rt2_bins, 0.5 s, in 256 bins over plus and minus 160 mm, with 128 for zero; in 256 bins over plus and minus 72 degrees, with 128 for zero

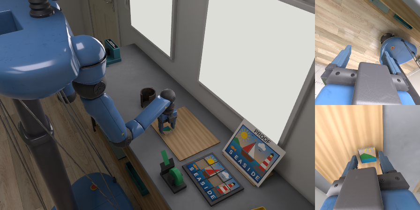R 488 -116 32, 0 0 -100, -100 7 0, 64. L 172 561 -4, 0 1 -100, 26 -97 -1, 94. Base. Camera -151 -965 1092, 43 63 -64, 83 -56 1

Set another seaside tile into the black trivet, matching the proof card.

0 128 128 123 128 128 128 88 128 128 128 128 128 128 0 128 128 128
